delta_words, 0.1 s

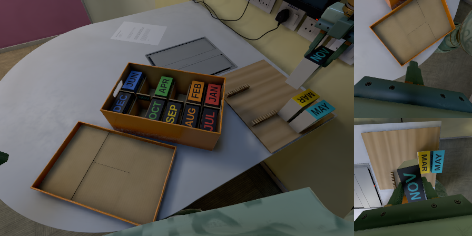R 415 296 401, 1 100 1, 60 0 -80, 45. L -367 318 106, 25 97 -3, 45 -14 -88, 0. Base. Head -11 57. Camera 542, 0 84 54, 100 0 0

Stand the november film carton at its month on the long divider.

R left 58 down 1 near 9 ccw 5 tipleft 1 close 3 L right 0 B500500500
